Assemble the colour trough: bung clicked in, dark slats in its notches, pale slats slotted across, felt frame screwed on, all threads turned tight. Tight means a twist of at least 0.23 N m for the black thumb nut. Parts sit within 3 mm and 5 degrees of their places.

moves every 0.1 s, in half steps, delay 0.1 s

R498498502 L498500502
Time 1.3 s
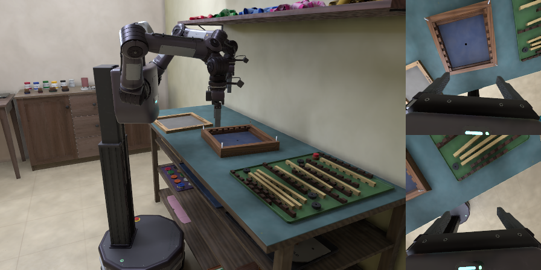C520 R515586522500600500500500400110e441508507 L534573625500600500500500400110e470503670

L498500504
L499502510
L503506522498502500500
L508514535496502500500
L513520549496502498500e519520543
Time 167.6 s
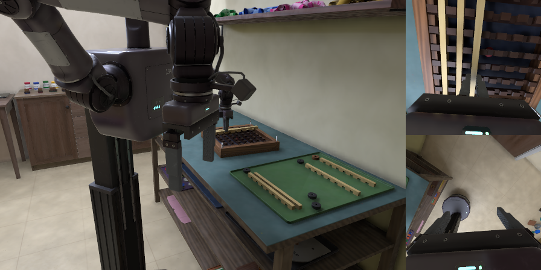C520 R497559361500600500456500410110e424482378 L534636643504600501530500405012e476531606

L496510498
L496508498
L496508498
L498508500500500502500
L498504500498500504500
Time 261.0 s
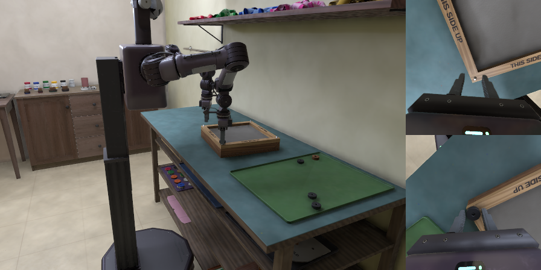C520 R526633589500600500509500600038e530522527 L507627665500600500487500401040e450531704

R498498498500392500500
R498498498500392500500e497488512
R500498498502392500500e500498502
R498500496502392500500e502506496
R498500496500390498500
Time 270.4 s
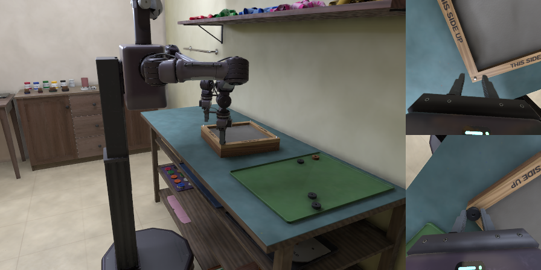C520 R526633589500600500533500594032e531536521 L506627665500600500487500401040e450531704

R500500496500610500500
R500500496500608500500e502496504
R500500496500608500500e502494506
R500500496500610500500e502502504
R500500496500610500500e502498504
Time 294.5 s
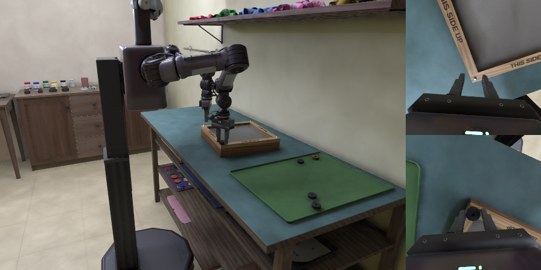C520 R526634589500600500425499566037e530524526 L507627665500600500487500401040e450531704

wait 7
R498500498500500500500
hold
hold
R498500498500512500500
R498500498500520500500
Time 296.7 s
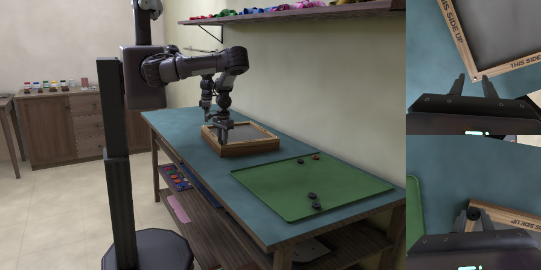C520 R526634589500600500439500579032e531526526 L507627665500600500487500401040e450531704

R498500498500520500500
R498500498500516500500
hold
hold
R500500498502514500500
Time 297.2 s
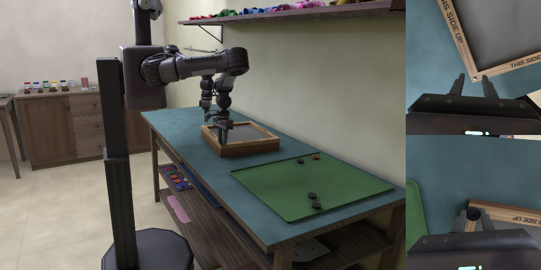C520 R526634589500600500446500584032e531527525 L507627665500600500487500401040e450531704

R500500498502524500500
R498500498500518500500e500498506
hold
hold
hold
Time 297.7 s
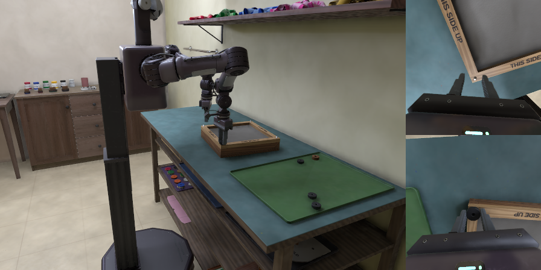C520 R526634589500600500455500589032e531526525 L507627665500600500487500401040e450531704

R498498498500514500500
R498498498500524500500
R498498498500518500500
hold
hold
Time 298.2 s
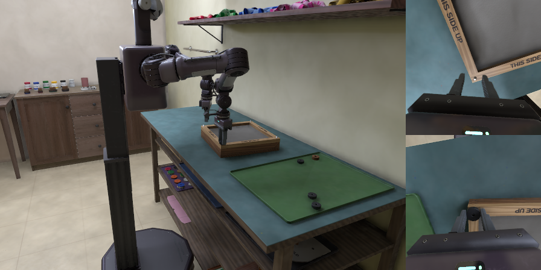C520 R526634589500600500464500593032e531527525 L507627665500600500487500401040e450531704

R500500498500514500500
R500500498500522498500
R498500498500518498500
R498498498500508500500
hold
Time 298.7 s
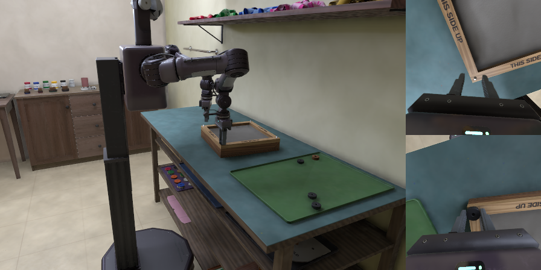C520 R526634589500600500474500597032e531528525 L507627665500600500487500401040e450531704

hold
R498498498500500500510
R498498498502500500506
hold
R498500498500500500500
R498500498
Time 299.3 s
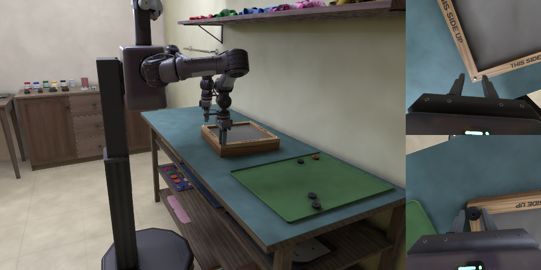C520 R526634589500600500475500597042e531528524 L507627665500600500487500401040e450531704

hold
hold
hold
R498486498
R498474498
R498472498
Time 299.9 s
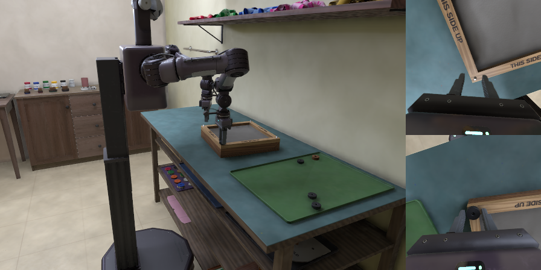C520 R526633589500600500475500597038e531528524 L507627665500600500487500401040e450531704

R498476498
R498484498
hold
hold
hold
B500500503
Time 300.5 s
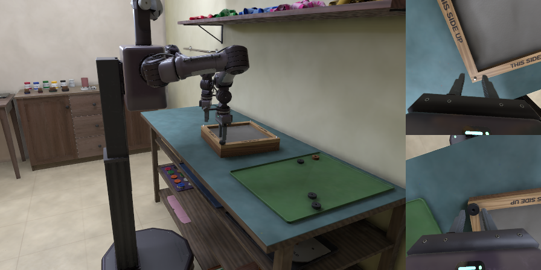C520 R526628589500600500475500597038e530525523 L507627665500600500487500401040e450531704

B499498511
B499496522
B498493534
B497492545
B497490554
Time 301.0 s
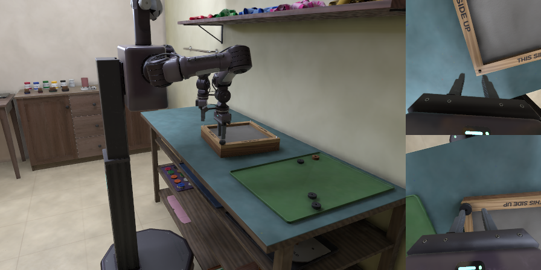C520 R525628594500600500469500595038e533525528 L501627669500600500493500400040e442531704

B497489561
B497487568
B496486573
B496486575
B496486576
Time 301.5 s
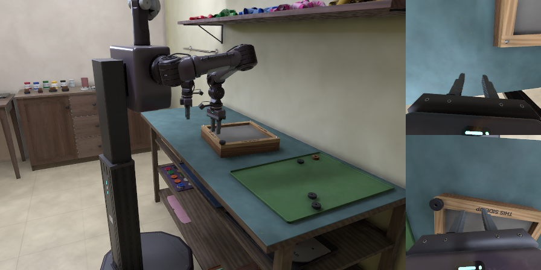C520 R517628614500600500444500583038e542525550 L474627679500600500521500402040e411531698

B497486575
B497487573
B497488568
B496489561
B497490553
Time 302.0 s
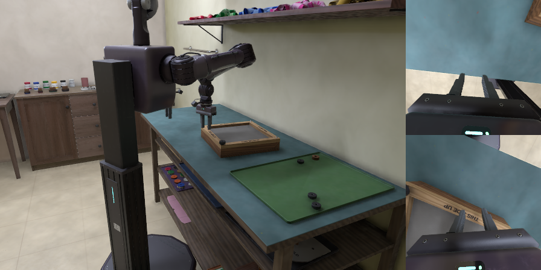C520 R504628631500600500423500564038e546525577 L444627682500600500547500412040e378531682

B498492545
B498494535
B498496523
B499498511
hold
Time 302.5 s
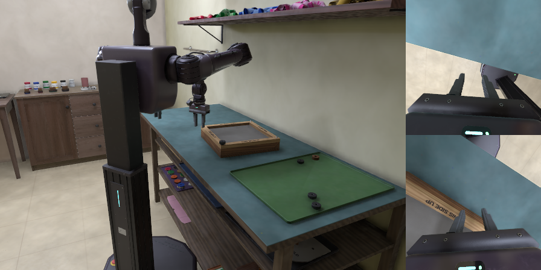C520 R496628638500600500415500553038e544525592 L429627680500600500558500419040e362531670

hold
hold
hold
R502498494500500500505
R519498487
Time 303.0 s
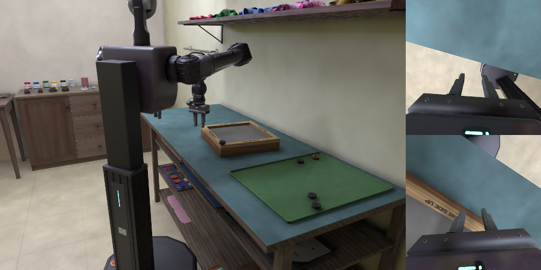C520 R496628638500600500415500553038e544525593 L429627680500600500558500419040e362531669

R538500476
R563500464
R583500453500498500500
R594498446500496500500
R594498444500494500500e540494410
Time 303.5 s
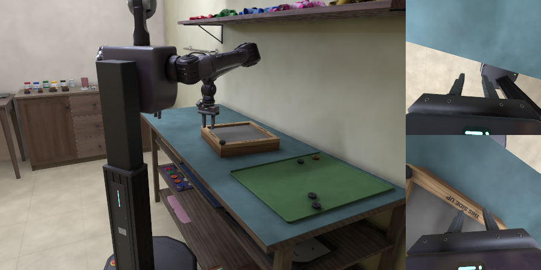C520 R511628629500600500415500552043e552525581 L429627680500600500558500419040e362531669

R594500444e530494414
R594500446500496500500e526506410
R594500448500494500500e522522407
R594500446500494498500e514524413
R596500444500496498500e505516420
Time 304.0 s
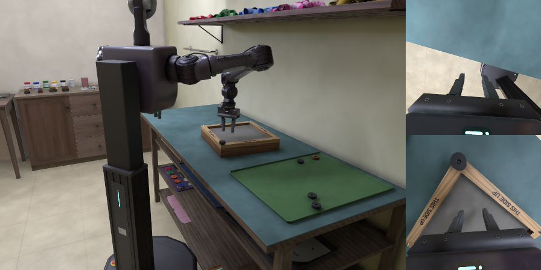C520 R538628614500600500412500548043e561526554 L430627680500600500558500419040e362531669

R594498446500496500500e501520426
R594498448500494500500e499526430
R594500446
R594500446500494498500
R592498448500494498500
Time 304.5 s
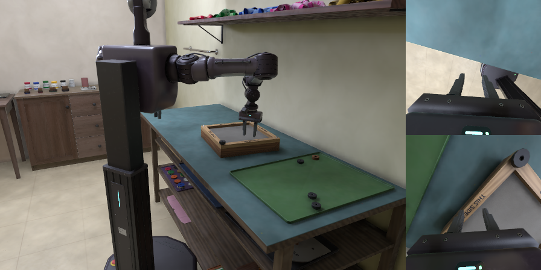C520 R562628601499600500410499545043e561532532 L430627680500600500558500419040e362531669

R592498448500494500500
R592498448
R594498446500496498500
R592498448500494498500
R592498448498494498500
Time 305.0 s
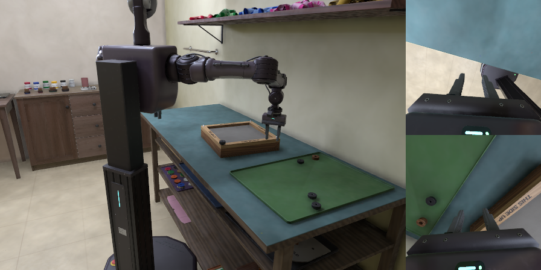C520 R591628585499600501408499539043e559535523 L430627680500600500558500419040e362531669

R592498448498494498500
R592500448
R588506450500498500500
R571532459
R550556471500498498500
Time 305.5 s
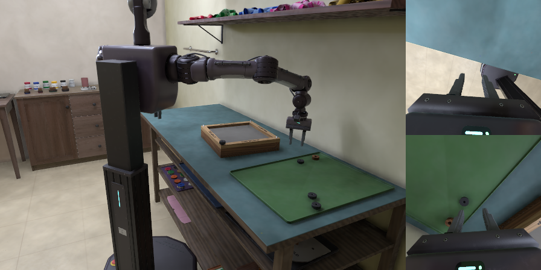C520 R616630571499600500407499536043e560535528 L430627680500600500558500419040e362531669

R523556485
R504542494
R496522498
hold
hold
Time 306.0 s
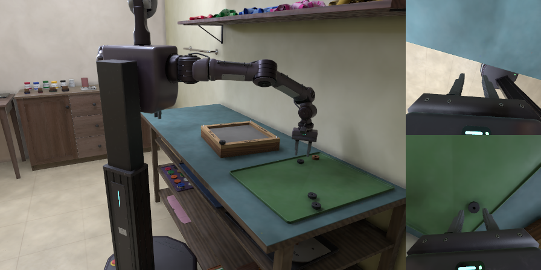C520 R621642568499600500406499535043e561539536 L430627680500600500558500419040e362531669

hold
hold
hold
hold
R494496502
hold
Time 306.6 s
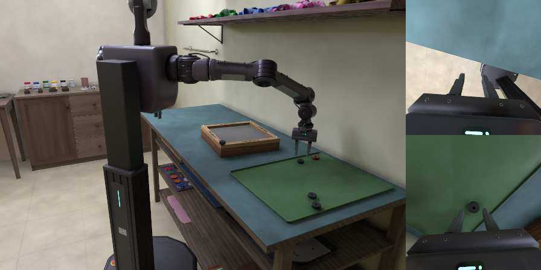C520 R621642568500600500406500535043e561539536 L430627680500600500558500419040e362531669

hold
hold
R498514498
R498528498
R496532498
R496528498
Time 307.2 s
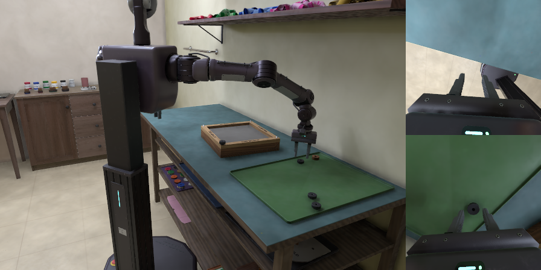C520 R621645568500600500406500535043e562540538 L430627680500600500558500419040e362531669

R496520498
R496514500
R498506500
hold
hold
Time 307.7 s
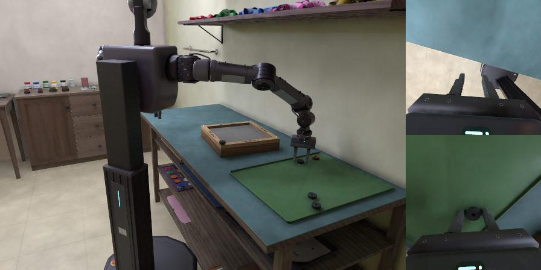C520 R621651568500600500406500535043e562543540 L430627680500600500558500419040e362531669

R496498498500500500460
R496496498500500500460
R496496500500500498460
hold
R496498498500500500467
hold
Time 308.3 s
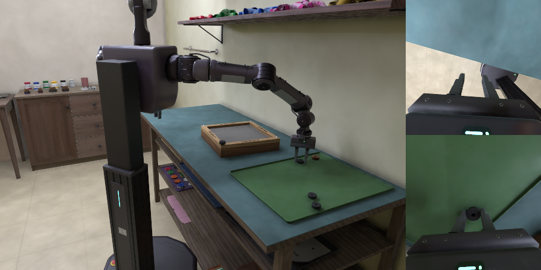C520 R621651568500600500406500535032e562543539 L430627680500600500558500419040e362531669

hold
hold
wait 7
R498478498
R498456498
R496428500
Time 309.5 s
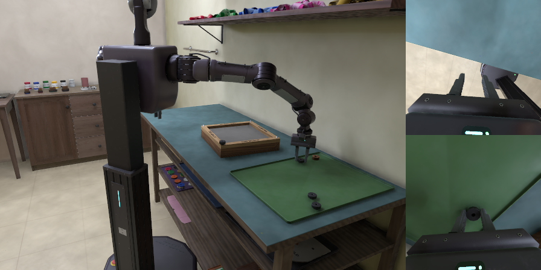C520 R621650568500600500406500535032e562542539 L430627680500600500558500419040e362531669

R494406506500498500500
R482406529500486500500
R470424556500470500500
R463456578498452500500
R458484589498438500500
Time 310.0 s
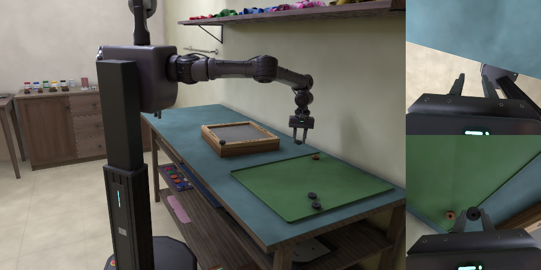C520 R617627577501600501402500520032e561535532 L430627680500600500558500419040e362531669

R456498591500432500500
R458500589500432500500
R458500585500440500500
R461502580502452500500
R470508558502472500500
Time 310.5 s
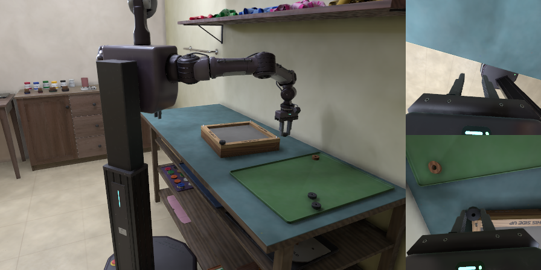C520 R606627602500600500408500460032e562532545 L430627680500600500558500419040e362531669

R482512533
R491510513
hold
R498498498500500500500
hold
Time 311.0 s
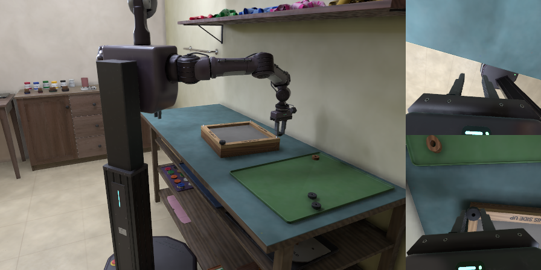C520 R603630609500600500412500453032e562533552 L430627680500600500558500419040e362531669

R496496498
hold
R494498504
R493498508
R491498507e495496522
R491498507
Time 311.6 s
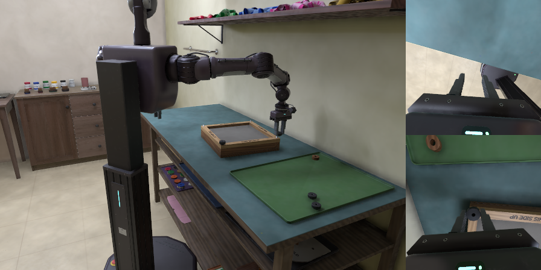C520 R603629610500600500412500453032e562533553 L430627680500600500558500419040e362531669

R493498510
R493502508
R492504505
R493504508
R494506504
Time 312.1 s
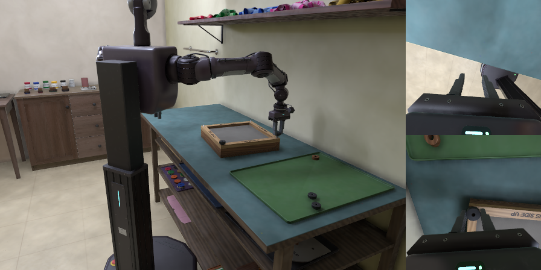C520 R602630612500600500412500453032e561532555 L430627680500600500558500419040e362531669

R496508500
R496508498
R498506498
R498502498
hold
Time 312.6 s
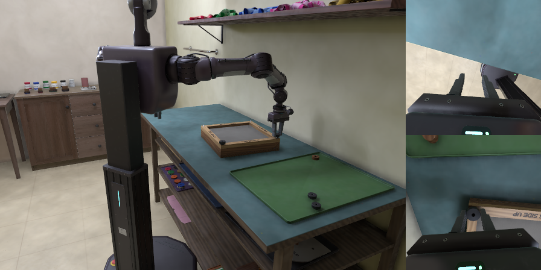C520 R601633613500600500412500453032e561534556 L430627680500600500558500419040e362531669

hold
R498498498500546500505
R498498498500594500500
R498498498500608500500
R498498498500608500500
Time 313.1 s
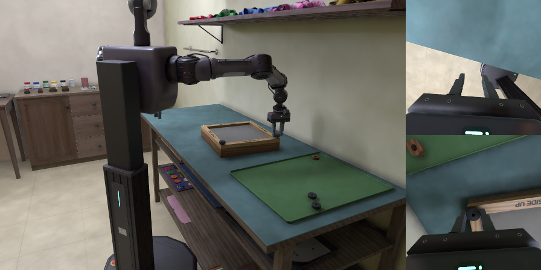C520 R601633613500600500401500486032e561535556 L430627680500600500558500419040e362531669

R498498498500610500500
R498498500500608500500
R498498500500608500500
R498498500500610500500e497508510
R498498498500610500500
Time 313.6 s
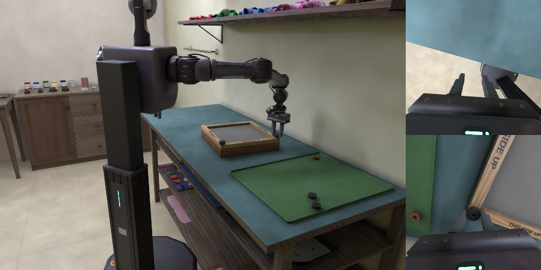C520 R601633613500600500437500578033e561540555 L430627680500600500558500419040e362531669

R498498498500608500500
R498498498500610500500
R498498498500610500500
R498498498500608500500e499504510
R498498498500608500500
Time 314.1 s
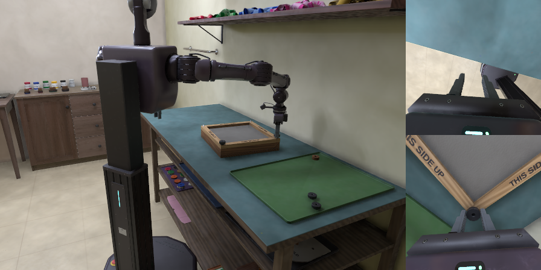C520 R601633613500600500537500593033e561542554 L430627680500600500558500419040e362531669

R498498498500610500500e501502512
R498498498500610500500e499494510
R498498498500608500500
R498498498500608500500e499504510
R498498498500610500500
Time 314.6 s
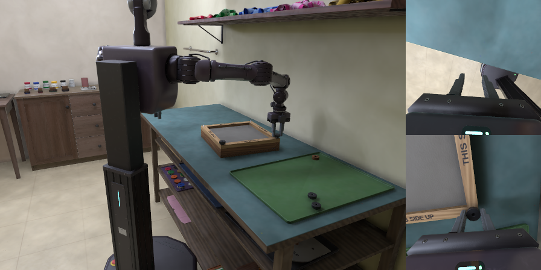C520 R601633613500600500599500515033e561542554 L430627680500600500558500419040e362531669

R498498498500610500500e501502514
R498498498500608500500
R498498498500608500510e501502514
R498498498500610500506e499496512
R498496498500594500500
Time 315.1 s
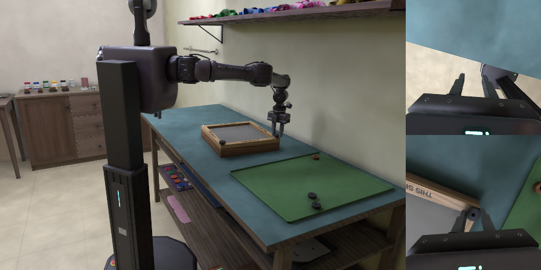C520 R601633613500600500563500422033e561543554 L430627680500600500558500419040e362531669

R498496498500518500500
R498496498500438500500
R496496498500402500500
R494496500500394500500e499486512
R496498500500394500500
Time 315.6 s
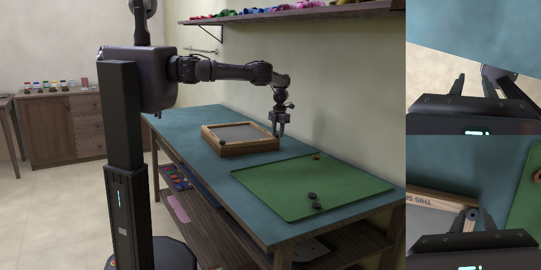C520 R601633613500600500566500425039e561542554 L430627680500600500558500419040e362531669

R496498500500394500500
R496498498500396500500
R496498498500396500500e501488514
R498498498500394500500
R498496500500394500500
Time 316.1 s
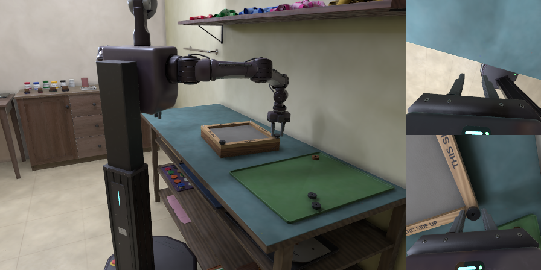C520 R601633613500600500599500516039e561538555 L430627680500600500558500419040e362531669

R496498500500396500500
R496498500502396500500
R498498498502394498500
R498496498500394498500
R496496498500396500500
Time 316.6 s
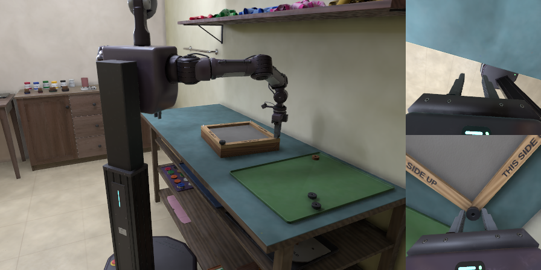C520 R601633613500600500539500592039e561535556 L430627680500600500558500419040e362531669

R496498498500396500500
R498498498500394500500e497498514
R498498500500394500500e499504512
R496498500500396500500
R496498498500396498500e500506504
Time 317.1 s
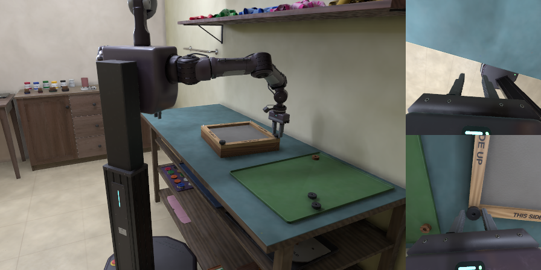C520 R601633613500600500443500582039e561533557 L430627680500600500558500419040e362531669

R498496498500394500500
R498498496500394500500e499502508
R498496500502396500500
R496498498500396500490e499504508
R496498500500394500500
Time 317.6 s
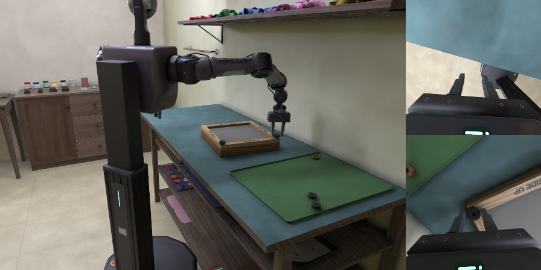C520 R601633613500600500400500496039e561533557 L430627680500600500558500419040e362531669

R496498498500402500500
R498498498500440500500
R498498498500480500500
hold
R498498498500500500495
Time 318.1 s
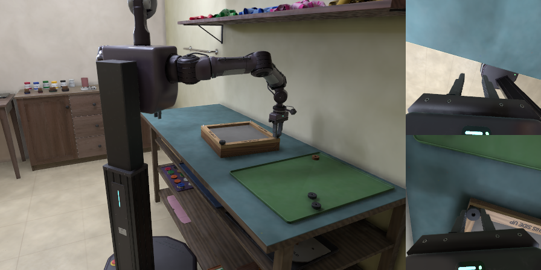C520 R601633613500600500424500434032e561532557 L430627680500600500558500419040e362531669

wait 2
R498498498500546500500
R498498498500592500500
R498498498500608500500
R498498498500608500500
R498498498500610500500
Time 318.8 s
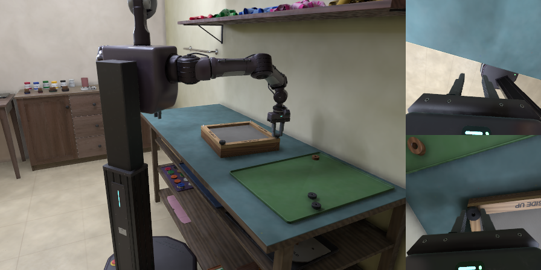C520 R601633613500600500401500484032e561535556 L430627680500600500558500419040e362531669

R498498498500610500500
R498498498500608500500
R498498498500608500500e501508510
R498498498500610500500
R498498498500610500500
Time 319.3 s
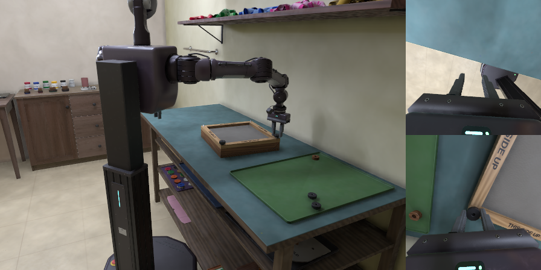C520 R601633613500600500436500577032e561538555 L430627680500600500558500419040e362531669

R498498498500608500500
R498498498500608500500
R498498498500608500500
R498498498500608500500
R498496498500610500500e499502510
